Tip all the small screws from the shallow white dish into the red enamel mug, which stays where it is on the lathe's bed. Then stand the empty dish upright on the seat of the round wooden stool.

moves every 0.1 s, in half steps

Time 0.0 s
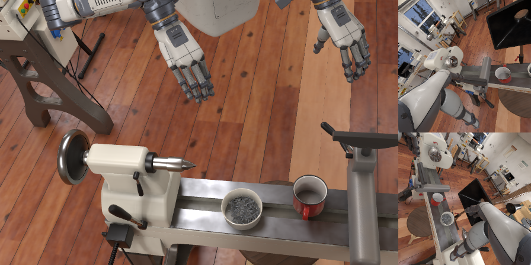C553 R472674417500600500552500415096t515488623i521606624m504606625r487607622l472604602e397646456 L553685428500600501448500585096t515512623i521394624m504394625r487393622l472396602e586656496

hold
R500504500 L500504500
R500516500e500516500 L500516500e500516500
R500532500e500532500 L500532500e500534500
R500546500e499546498 L500546500e500544500
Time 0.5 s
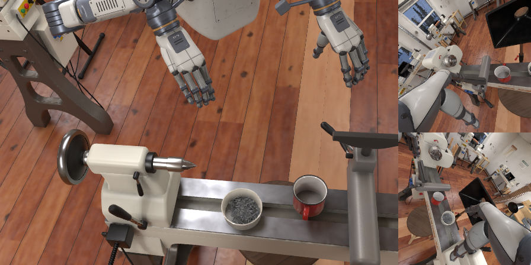C553 R472679417500600500552500415096t515488623i521606624m504606625r487607622l472604602e397650456 L553690428500600501448500585096t515512623i521394624m504394625r487393622l472396602e586660496

R500548500e500550496 L500548500e501542502
R500546500e501548497 L500546500e501542502
R500542500e500542500 L500542500e500542500
R500540500e500542500 L500540500e500542500
R500542500e500542500 L500542500e500544500
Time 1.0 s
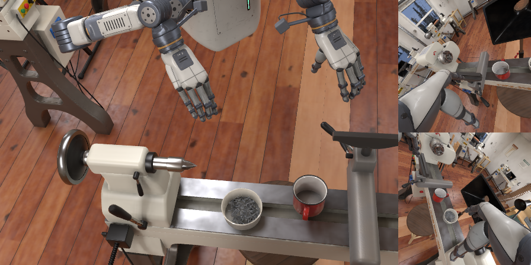C553 R472691417500600500552500415096t515488623i521606624m504606625r487607622l472604602e397663455 L553702428500600501448500585096t515512623i521394624m504394625r487393622l472396602e586672496

R500540500e499540503 L500538500e500540500
R500538500e499536503 L500538500e500540500
R500528500e501526506 L500528500e499534498
R500514500e500512504 L500514500
hold
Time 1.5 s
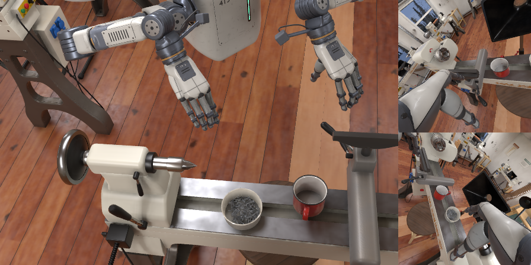C553 R472699417500600500552500415096t515488623i521606624m504606625r487607622l472604602e397671456 L553709428500600501448500585096t515512623i521394624m504394625r487393622l472396602e586681496

hold
hold
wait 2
Rt500498499i500503498m500501499
Rt500491496i500511495m500507497r500504498l500501499
Rt498484491i500518489m500511493r500511493l499507495
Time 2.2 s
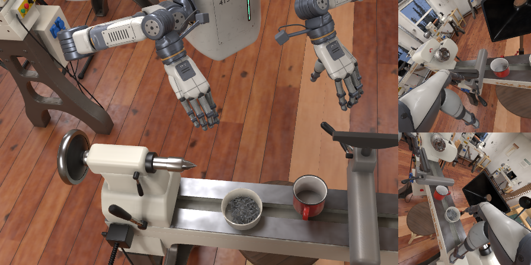C553 R472699417500600500552500415096t515485622i521607624m504608624r487607621l472604602e397671456 L553710428500600501448500585096t515512623i521394624m504394625r487393622l472396602e586681496

Rt499481487i500523484m500519487r500515490l499511492
Rt502484488i500514489m500514489r500516489l498519484
Rt501490491i500508491m500510492
Rt500496495i500503496m500507494r500508493
Rr500506495l499504495
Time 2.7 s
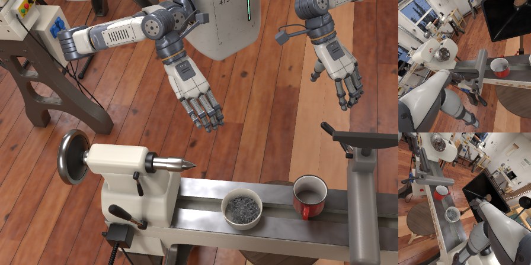C553 R472699417500600500552500415096t515464607i521629607m504629609r487628607l470622587e397671456 L553710428500600501448500585096t515512623i521394624m504394625r487393622l472396602e586681496

Rl499504495
R494514496499502498500l499503496
R488534495499506498500
R490542494500506496500e526630453
R499552489499512494500e533628463
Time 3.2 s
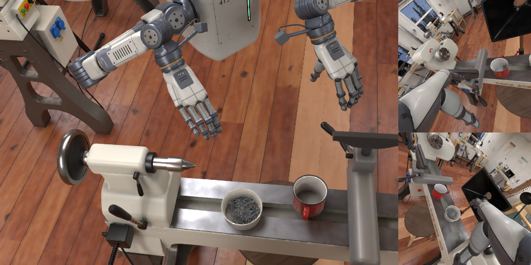C553 R471706415503600500549498413096t515464606i521630607m504631608r487631605l470623586e399689449 L553710428500600501448500585096t515512623i521394624m504394625r487393622l472396602e586681496

R516572483499522489500e527600486
R535576480497528486500e522570495
R552568478496530484500e529542486
R563556477496530484500e542534472
R571550477496530484500e560546463
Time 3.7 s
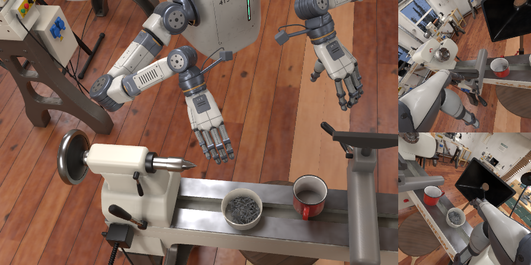C553 R482722410515599495526492404096t515464606i521630607m504631608r487631605l470623586e408708444 L553710428500600501448500585096t515512623i521394624m504394625r487393622l472396602e586681496

R577546479495532482500e576558464
R575546480494532483500e575550471
R569546481494532483500e562528476
R554542479495530482500e545512482
R541538479495530482500e534508487
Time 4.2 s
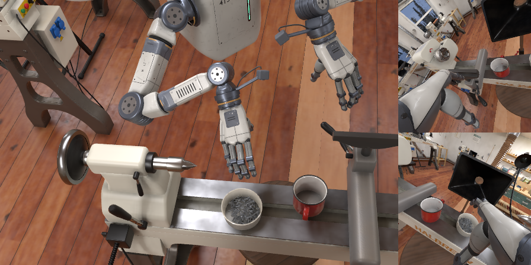C553 R503736403529594484491486401096t515464606i521630607m504631608r487631605l470624585e426718436 L553710428500600501448500585096t515512623i521394624m504394625r487393622l472396602e586681496

R524534481495530482500e521506494
R509530482495532482500e508496494
R492526484495532482500e491472487
R475522481495532482500e481454485
R461520481497530481500e471454492
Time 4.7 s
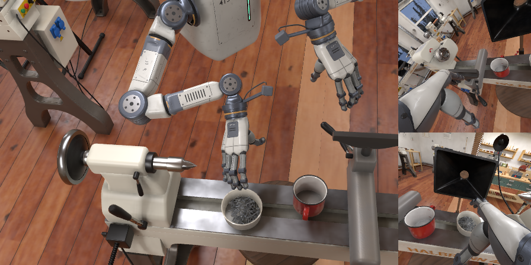C553 R502743398537588469460486410096t515464606i521630607m504631608r487631605l470624585e427714433 L553710428500600501448500585096t515512623i521394624m504394625r487393622l472396602e586681496

R456518484497530481500e471456497
R453518486498530483500e474458497
R452518484495532482500e481462498
R452516484495532482500e482468500
R454514485496530484500e485474501
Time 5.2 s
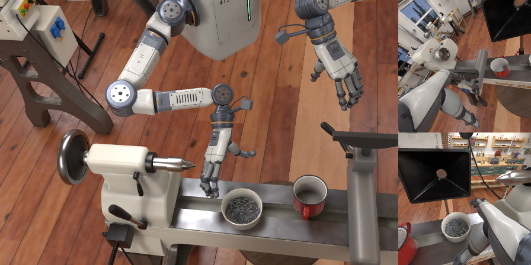C553 R489747393540579455433492426096t515464606i521630607m504631608r487631605l470624585e420703433 L553710428500600501448500585096t515512623i521394624m504394625r487393622l472396602e586681496

R461514486498526487500e491482500
R472512489499518489500e492488502
R485506496
R496500500500502500500
hold
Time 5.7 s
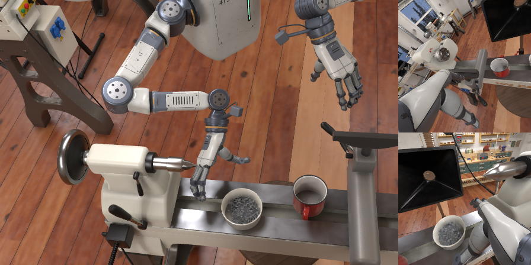C553 R484749391540576450425496434096t515464606i521630607m504631608r487631605l470624585e418700433 L553710428500600501448500585096t515512623i521394624m504394625r487393622l472396602e586681496

hold
R510514484t501504505i500495505m500495505r500494505l502495506
R520528470e529506486
R525536465m500495504r500494505e536502482
R524536463t500503502i500494504m500494504r500495504l501497503e537506484
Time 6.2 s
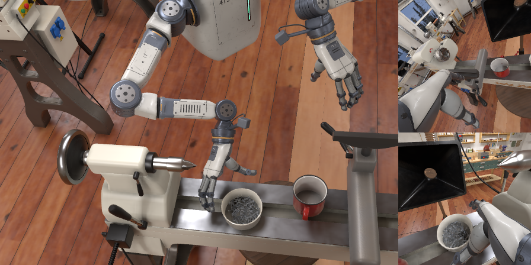C553 R487754386540577450425495434096t515468611i521625611m504626612r487625610l471619590e423701431 L553710428500600501448500585096t515512623i521394624m504394625r487393622l472396602e586681496

R523540466t500503502i500495504m500495504e537506484
R521540471t500503502i500496503e536506486
R517532480t500503502e529506490
R510526488m500499500e523504493
R505514493t500506503i500495502m500497501
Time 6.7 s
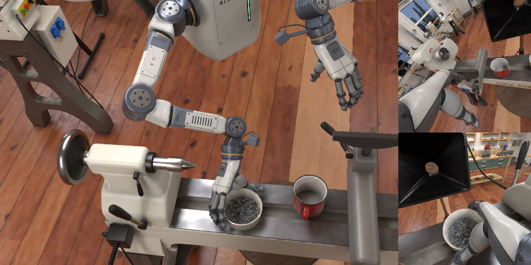C553 R492764379540577450425495434096t515472613i521620615m504621616r487622612l472617592e431702428 L553710428500600501448500585096t515512623i521394624m504394625r487393622l472396602e586681496

Rt500501501i500499500m500499500
Rt500504502i500496502m500498501r500497502l500497502
Rt500500501i500500501r500494504l500495505
Rt500502501i500498501m500498501r500493505l500495504
R502498504t500498500i500499502m500497503r500496503
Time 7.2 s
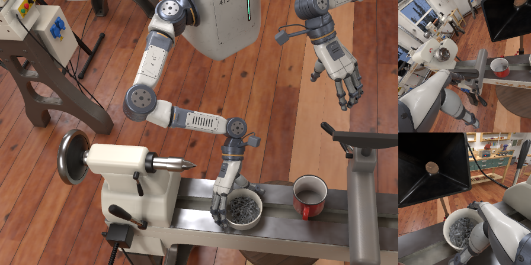C553 R492764378540577450425495434096t516476616i521616617m504618617r488616617l472612596e432702427 L553710428500600501448500585096t515512623i521394624m504394625r487393622l472396602e586681496

R505498506500502500500t500504502i500497502m500497503r500495503l500496503
R505498506i500497502m500496503r500495503l500494504
Rt500505502i500499500m500495503r500495503l500494504
Rt500504502m500495503r500495503l500495504
Rt500503502i500501500m500496503r500495502l500496503
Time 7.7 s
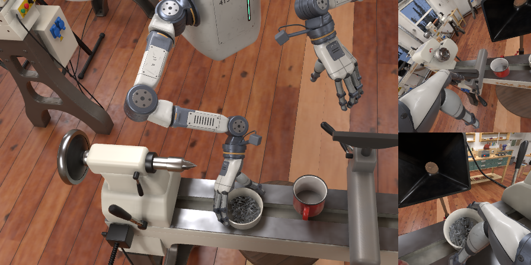C553 R493764379539577449424496435096t515481619i521615618m504611622r488609621l472606601e433703427 L553710428500600501448500585096t515512623i521394624m504394625r487393622l472396602e586681496

Rt500503502i500501500m500495503r500494501
Rt500503502m500495502r500495500l500497502
Rt500504503m500494502r500494500
Rt500504502m500500499r500501500
Rt500504502i500498501m500500501r500503500
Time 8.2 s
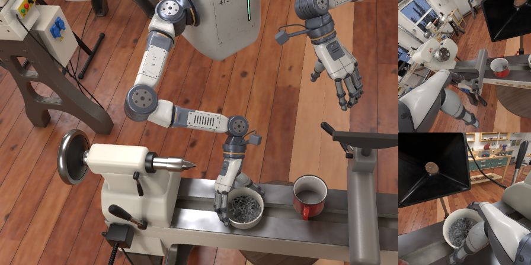C553 R493764380539577449425495434096t515484621i521616618m504608624r488604621l472602604e433703427 L553710428500600501448500585096t515512623i521394624m504394625r487393622l472396602e586681496

Rt500515503i500492503m500496500l500502499
R499500498t500527504i500485505m500490502
Rt501536503i500481506m500485502r500498501
Rt501531502m500485501
Rt501534503i499474508m500476500r500494502l501496502
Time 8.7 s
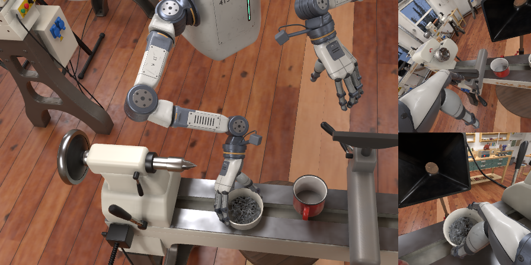C553 R493764379539577449425495435096t515496624i521614619m504608625r488606622l472604603e433703427 L553710428500600501448500585096t515512623i521394624m504394625r487393622l472396602e586681496

R500498500i499473508
R502488499503494501500r500495501
R504478500504488504500m501478500r500497500
R505462502505484509500
R508450503504480512500t500539504i499475507m502479501
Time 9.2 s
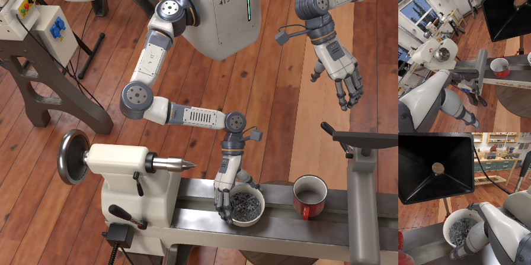C553 R494758380540580455431494428096t515490623i521613620m503607625r487604622l472600605e430700427 L553710427500600501448500585096t515512623i521394624m504394625r487393622l472396602e586681496

R512436505505476513500
R516426510505474515500
R522424513506472517500
R529428517506470517500
R538440517506472517500
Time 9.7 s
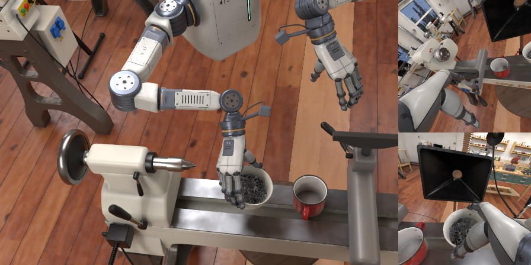C553 R500740384537588470454489412096t515489623i521614620m503608625r487605621l472600605e427690428 L553710428500600501448500585096t515512623i521394624m504394625r487393622l472396602e586681496

R547458517506472517500
R549486509506470517500
R547506501505470520500t501539503i499474507r501495501
R538508490504472521500
R526496480501474520500
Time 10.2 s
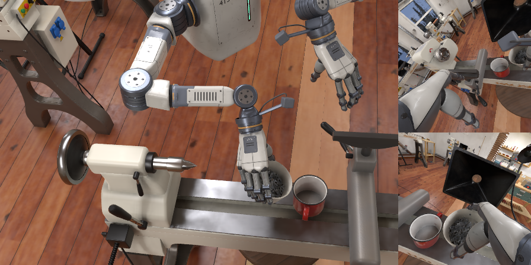C553 R512738384526595484482488402096t515491624i521614620m503607625r487604622l472600605e435687425 L553710427500600501448500585096t515512623i521394624m504394625r487393622l472396602e586681496

R520490477499472521500
R519490479497472521500
R520492481496472522500t499537503
R519492484495474521500e521486496
R518492487494476519500e519486497
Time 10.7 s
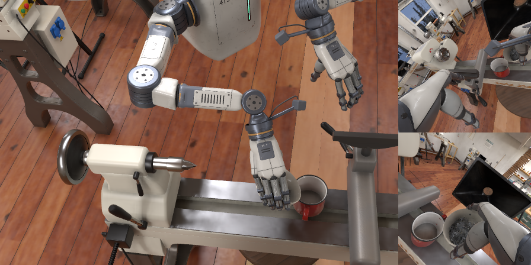C553 R516736379510599486511485402096t515490623i521614620m503607625r487604622l472600605e441683423 L553710427500600501448500585096t515512623i521394624m504394625r487393622l472396602e586681496

R518492487493476517500e517486498
R515494490494480514500
R512494492495484512500
R505496497
hold
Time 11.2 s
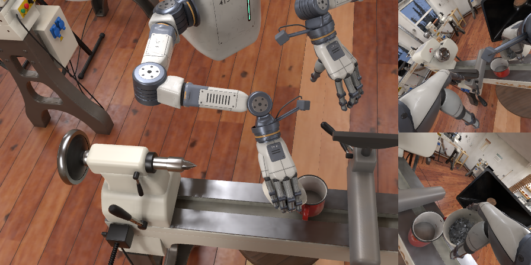C553 R519735376502599483526483405096t515490624i521614620m503607625r487604622l472600605e444681423 L553710428500600501448500585096t515512623i521394624m504394625r487393622l472396602e586681496

R501498502500498500500t498537503i498475507m502478500r501495501
hold
hold
hold
hold
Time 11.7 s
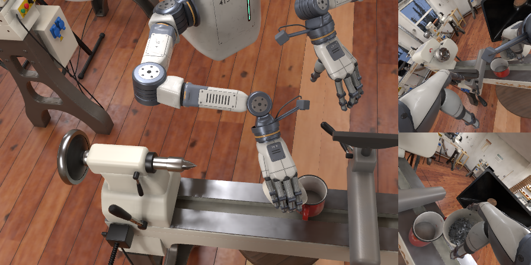C553 R519735377502599483527483405096t515490623i521614620m503607625r487604622l472600605e444681423 L553710427500600501448500585096t515512623i521394624m504394625r487393622l472396602e586681496

hold
R505498497496492506500
R513498494493482513500
R517496494493474517500t498536504m502477501
R517496494492472520500
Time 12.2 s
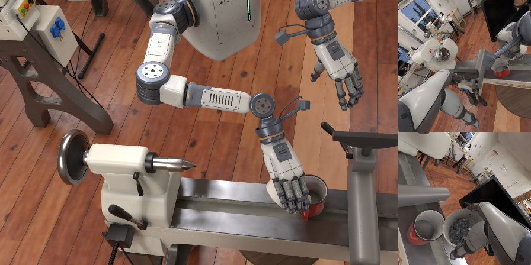C553 R521735375495598479543483411096t514489623i521614620m503607625r487604622l472600605e446680423 L553710427500600501448500585096t515512623i521394624m504394625r487393622l472396602e586681496

R516496496490470521500
R516498496490470521500t499538504i498477507m502478501
R516498496489470523500
R514498497488472522500
R514498502488474520500
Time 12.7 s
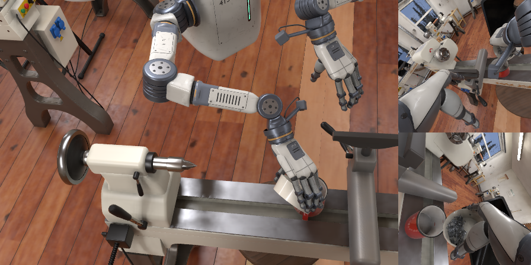C553 R525735374483593467569487428096t514489623i521614620m503607626r487604622l472600605e451679423 L553710427500600501448500585096t515512623i521394624m504394625r487393622l472396602e586681496

R515498504486476521500
R515496504486478521500
R513498504488480520500
R512500505487482518500
R510500506486482516500
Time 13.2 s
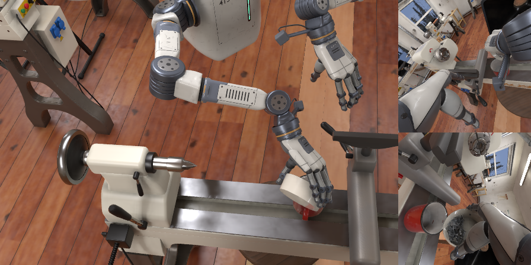C553 R528735374475584452582492444096t515489623i521614620m503607626r487604622l472600605e455677423 L553710427500600501448500585096t515512623i521394624m504394625r487393622l472396602e586681496

R508500507488484515500
R509498504488486513500
R509498504488486513500
R508500507488486513500
R506500508488488513500
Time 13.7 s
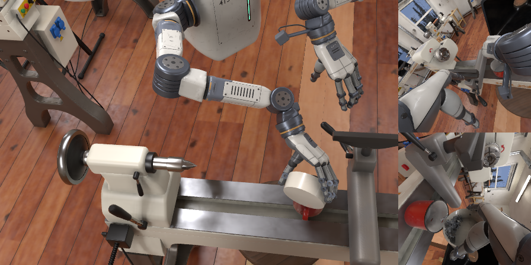C553 R531735375472574438591499458096t515489623i521615620m504607626r487604622l472600605e458676423 L553710427500600501448500585096t515512623i521394624m504394625r487393622l472396602e586681496

R505498506489490510500t499535504m502477500r501494501
R504498504489490510500
R505500506489490510500
R506500508489490510500
R505500506488490511500
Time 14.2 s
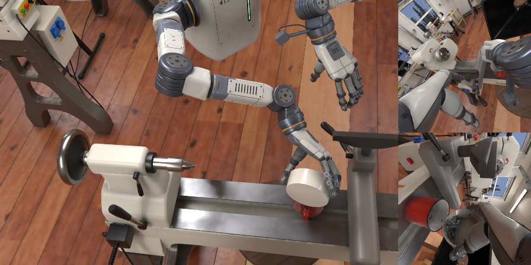C553 R532734376472564428594504467096t515489623i521614620m504607626r487604622l472600605e460676423 L553710428500600501448500585096t515512623i521394624m504394625r487393622l472396602e586681496

R504500507487490509500
R505500509487492509500
R505500509487492509500
R505500509487494509500
R504502507488494511500
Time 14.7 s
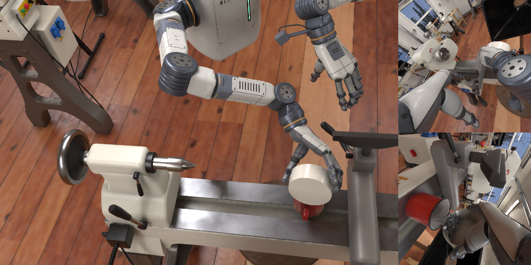C553 R534734378473552419596509473096t515489623i521614620m504607626r487604622l472600605e462676423 L553710428500600501448500585096t515512623i521394624m504394625r487393622l472396602e586681496

R504502507486494512500
R502500508485494510500
R503500510486494507500
R503502510486494507500
R503502510485496510500
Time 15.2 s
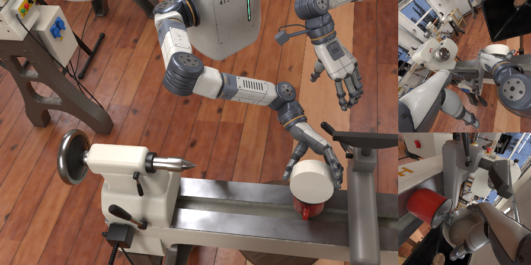C553 R534734380474537411596514477096t515489623i521614620m504607626r487604622l472600605e465677424 L553710428500600501448500585096t515512623i521394624m504394625r487393622l472396602e586681496

R502502508485496510500
R502502508486494507500t497535504i498477507
hold
hold
hold
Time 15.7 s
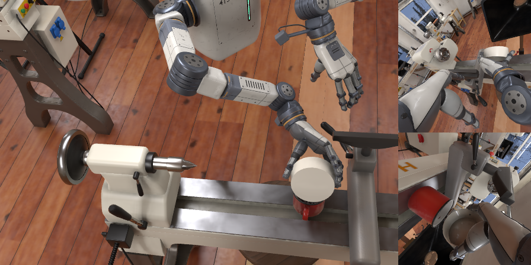C553 R535735381475529408596516479096t515489623i521614620m504607626r487604622l472600605e467677424 L553710428500600501448500585096t515512623i521394624m504394625r487393622l472396602e586681496

hold
hold
hold
R490490512500504491500t498534504i498478506r500493502
R478480522502508481500
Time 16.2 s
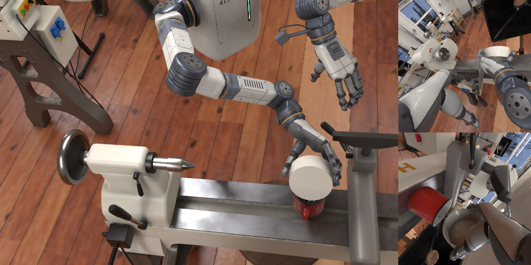C553 R533733383475531408597512477096t515489623i521614620m504607626r487603622l472600605e466677424 L553710427500600501448500585096t515512623i521394624m504394625r487393622l472396602e586681496

R469474531504512473500e478478500
R466474535506516468500r501495501e481468503
R467478537508516467500e486478503
R469484536508516467500e487484502
R472490534506516468500e495488503
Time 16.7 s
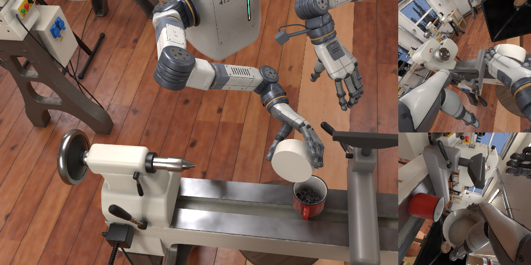C553 R524728392474544414592485464096t515488623i520613620m504607626r487603622l472600605e461672424 L553710428500600501448500585096t515512623i521394624m504394625r487393622l472396602e586681496

R476496532506518468500e498496501
R479500533508518467500e502506499
R481504534508518467500e503510496
R484510535508518467500e510516497
R488514533509516469500e510520497
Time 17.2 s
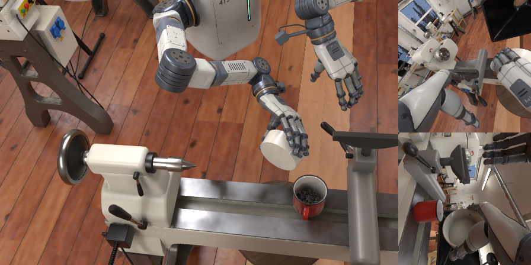C553 R519730402477558422576461448096t515488623i520613620m504607626r487603622l472600605e461673424 L553710428500600501448500585096t515512623i521394624m504394625r487393622l472396602e586681496

R489518532509518469500e514524497
R491520531507518470500e519526497
R492526533507518470500e527522500
R494528532509518469500e537514506
R497532529509518469500e537512506
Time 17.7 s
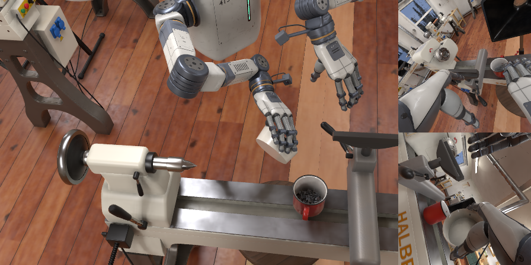C553 R517737411484570431551446433096t515488623i520613620m504607626r487603622l472600605e467679424 L553710428500600501448500585096t515512623i521394624m504394625r487393622l472396602e586681496

R498534528509520469500e543514510
R498540528509520469500e549510513
R500542527509518469500t497534504i499480506m502477500e554502518
R501542524509518469500e553502520
R502546526509520469500e548518520
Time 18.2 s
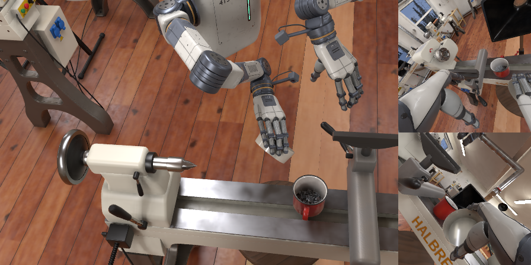C553 R518749418495579439520441422096t514488623i521613620m504606626r488603622l472600605e481682428 L553710428500600501448500585096t515512623i521394624m504394625r487393622l472396602e586681496

R503550523510520470500e539534519
R504550521510520470500e525540514
R503554519509520469500e520546512
R505556518509520469500e512550510
R505560515510520470500e505558511
